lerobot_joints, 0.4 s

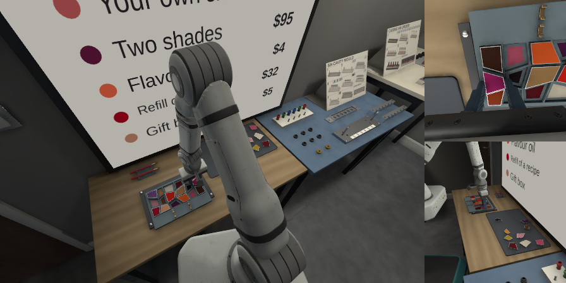R joints -22 38 130 -20 9 23, 435 141 29, 7 -3 -100, -32 95 -5, 34. Torso joints 484. Base. Camera 1 137 774, 66 -11 -74, -17 -99 0
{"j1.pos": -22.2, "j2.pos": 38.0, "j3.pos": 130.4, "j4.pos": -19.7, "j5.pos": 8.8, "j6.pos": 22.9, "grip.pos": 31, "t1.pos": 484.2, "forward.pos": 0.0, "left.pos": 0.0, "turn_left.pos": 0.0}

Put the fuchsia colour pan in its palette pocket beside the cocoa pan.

{"j1.pos": -22.3, "j2.pos": 38.6, "j3.pos": 130.3, "j4.pos": -21.0, "j5.pos": 8.3, "j6.pos": 24.4, "grip.pos": 0, "t1.pos": 484.3, "forward.pos": 0.1, "left.pos": 0.0, "turn_left.pos": 0.0}
